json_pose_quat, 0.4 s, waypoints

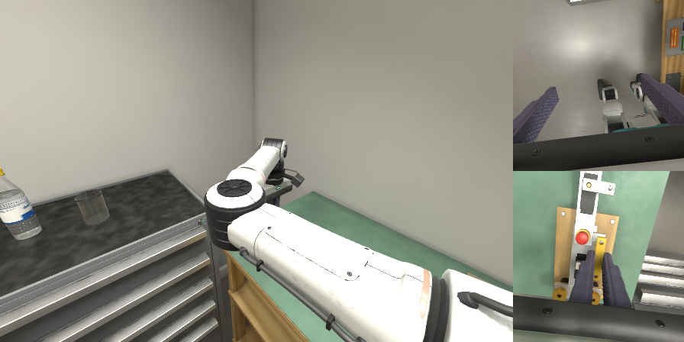R 533 -446 108, 0 0 -100, 1 100 0, 12. L 409 163 319, 0 0 -100, 0 -100 0, 128. Base. Head -40 25. Camera 141 -59 561, 70 -58 -42, -64 -77 0
{"right": {"position": [0.533, -0.446, 0.108], "rotation": [0.001, -0.003, -1.000, -0.001], "gripper": 0.012}, "left": {"position": [0.409, 0.163, 0.319], "rotation": [0.000, 1.000, 0.001, 0.000], "gripper": 0.128}, "base": [0.000, 0.000, 0.000], "head": [-0.696, 0.437]}

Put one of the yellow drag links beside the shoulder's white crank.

{"right": {"position": [0.532, -0.447, 0.104], "rotation": [0.000, -0.003, -1.000, -0.001], "gripper": 0.000}}
